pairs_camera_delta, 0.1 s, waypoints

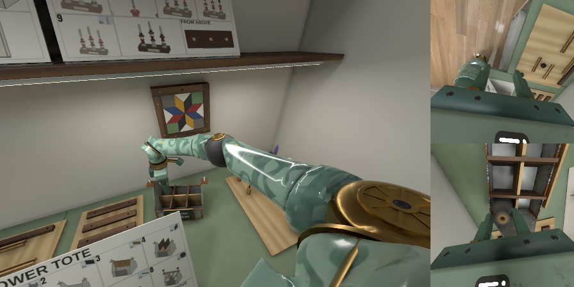R -225 188 686, 1 83 56, 31 53 -79, 41. L -626 392 137, 0 83 56, -42 -51 75, 50. Base. Head -42 34. Camera 1461, 0 -83 -56

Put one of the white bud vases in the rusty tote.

R: position x=+20 y=-33 z=-22 rotation rx=+0.1 ry=-0.3 rz=+0.5 | L: position x=+1 y=+0 z=-1 | base forward=+0 left=+0 turn_left=+0.1 | head pan=+0.1 tilt=+0.0
